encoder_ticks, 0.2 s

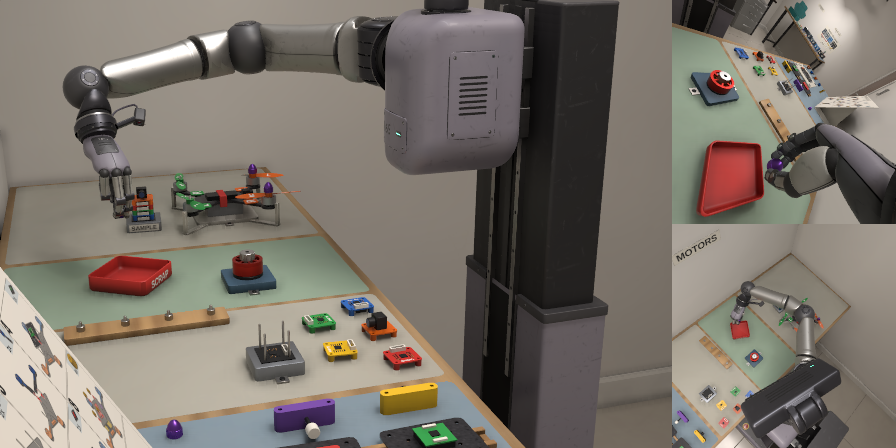R joints 88 56 83 78 -52 -77 -88, 498 -207 123, 1 0 -100, -21 98 0, 10, tips 13 26 104, 19 50 105, 5 49 104, -8 36 47. Torso joints 800. Base. Camera 571 1147 523, -28 -91 -31, -95 30 -1
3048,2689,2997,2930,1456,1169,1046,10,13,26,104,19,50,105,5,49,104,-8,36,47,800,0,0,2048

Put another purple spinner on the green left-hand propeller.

3059,2756,2981,2916,1447,1010,838,0,14,43,98,19,40,102,5,42,102,-9,36,48,798,0,0,2048
